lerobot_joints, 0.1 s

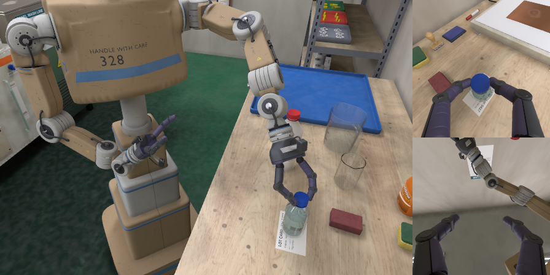R joints 5 5 -44 77 2 58 -76, 371 10 195, 45 53 72, -79 61 5, 83, tips 0 -50 146, 0 50 146. L joints 96 11 -126 47 -31 -3 -137, 710 218 135, 71 -6 -70, -9 -100 0, 27, tips 0 21 145, 0 -23 146. Torso joints 587. Camera 1027 -214 690, -70 37 -61, 46 89 1
{"right_j1.pos": 5.3, "right_j2.pos": 4.6, "right_j3.pos": -44.0, "right_j4.pos": 77.4, "right_j5.pos": 1.8, "right_j6.pos": 58.4, "right_j7.pos": -75.8, "right_grip.pos": 66, "right_thumb_x.pos": 0.0, "right_thumb_y.pos": -49.7, "right_thumb_z.pos": 145.9, "right_index_x.pos": 0.0, "right_index_y.pos": 49.5, "right_index_z.pos": 146.3, "left_j1.pos": 95.7, "left_j2.pos": 10.6, "left_j3.pos": -126.0, "left_j4.pos": 47.0, "left_j5.pos": -30.7, "left_j6.pos": -2.9, "left_j7.pos": -136.9, "left_grip.pos": 22, "left_thumb_x.pos": 0.0, "left_thumb_y.pos": 20.6, "left_thumb_z.pos": 144.9, "left_index_x.pos": 0.0, "left_index_y.pos": -23.3, "left_index_z.pos": 145.5, "t1.pos": 587.0}

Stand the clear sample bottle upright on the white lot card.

{"right_j1.pos": 5.3, "right_j2.pos": 4.6, "right_j3.pos": -44.0, "right_j4.pos": 77.4, "right_j5.pos": 1.8, "right_j6.pos": 58.4, "right_j7.pos": -75.8, "right_grip.pos": 65, "right_thumb_x.pos": 0.0, "right_thumb_y.pos": -49.6, "right_thumb_z.pos": 146.0, "right_index_x.pos": 0.0, "right_index_y.pos": 49.4, "right_index_z.pos": 146.3, "left_j1.pos": 95.8, "left_j2.pos": 10.6, "left_j3.pos": -126.0, "left_j4.pos": 47.2, "left_j5.pos": -30.7, "left_j6.pos": -2.9, "left_j7.pos": -136.9, "left_grip.pos": 10, "left_thumb_x.pos": 0.0, "left_thumb_y.pos": -11.0, "left_thumb_z.pos": 128.6, "left_index_x.pos": 0.0, "left_index_y.pos": 22.7, "left_index_z.pos": 117.6, "t1.pos": 587.0}
